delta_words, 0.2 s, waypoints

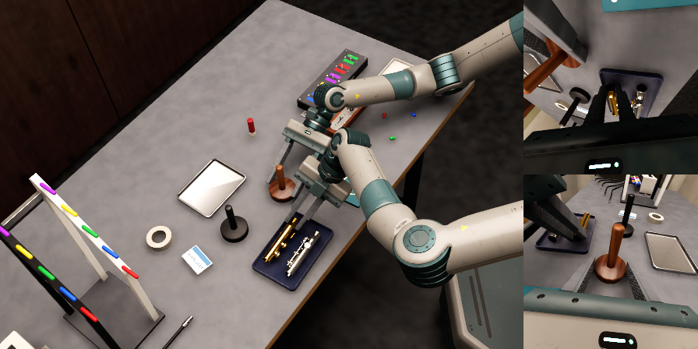R -91 1288 919, -53 50 -68, -79 0 61, 69. L -64 1276 805, -54 81 -21, 77 37 -52, 21. Camera 1309, -9 80 60, 99 11 0

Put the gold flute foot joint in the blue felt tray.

R right 0 tipaway 0 close 10 L down 2 tipaway 0 close 20
